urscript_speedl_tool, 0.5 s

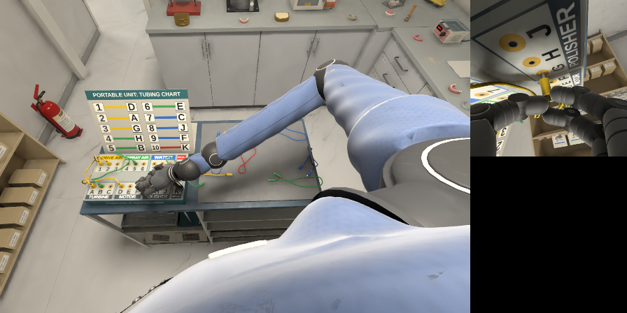R -360 803 375, -80 58 10, -32 -28 -91, 0, tips 0 -12 159, 15 11 161, -15 3 159. Base. Head -25 58. Camera 901, 0 85 52, 100 0 0

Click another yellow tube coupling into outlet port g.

speedl(in_tool([0.004, 0.001, -0.006, 0.00, 0.00, 0.00]), a=5)
rq_move(255)
set_thumb([0.000, 0.006, -0.003])
set_index([0.000, -0.004, -0.003])
set_middle([0.000, -0.002, -0.002])
set_base([0.000, 0.000, 0.000])
set_head([0.00, 0.00])
